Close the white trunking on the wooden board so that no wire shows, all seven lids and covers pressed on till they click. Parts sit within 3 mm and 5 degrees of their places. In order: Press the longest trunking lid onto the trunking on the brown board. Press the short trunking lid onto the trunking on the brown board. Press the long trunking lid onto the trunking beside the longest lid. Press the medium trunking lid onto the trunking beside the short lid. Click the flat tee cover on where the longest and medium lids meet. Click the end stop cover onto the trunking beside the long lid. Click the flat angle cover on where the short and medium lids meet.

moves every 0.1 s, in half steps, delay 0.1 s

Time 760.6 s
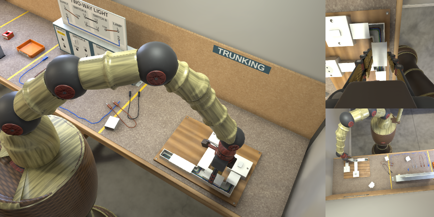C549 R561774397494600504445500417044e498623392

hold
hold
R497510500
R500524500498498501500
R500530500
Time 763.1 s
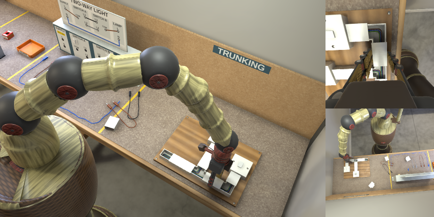C549 R562782397499600500445500416044e500628394

R497494500500500500515
R497496500
hold
hold
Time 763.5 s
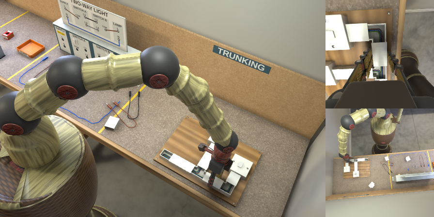C549 R562782397500600500445500416044e500627394

hold
hold
hold
hold
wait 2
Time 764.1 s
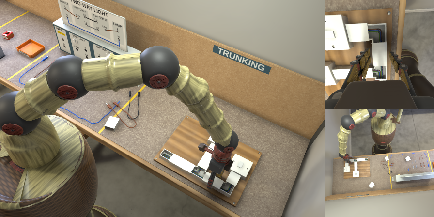C549 R562782397499600500445499416059e500628394

hold
hold
R496496498
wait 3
R497478500499500498528
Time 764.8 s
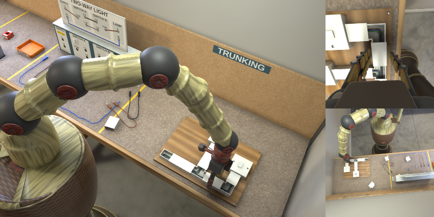C549 R561782397499600500445499416059e500627393

R496456505
R497426525500496500500
R494414551500492500500
R492422585500488500500
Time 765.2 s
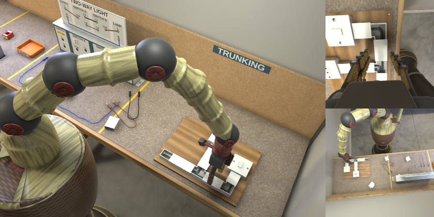C549 R561773400500600500447499415064e497622395

R489442610500484500500
R487466624500480503500
R493478627500478500500
R490490627501476502500
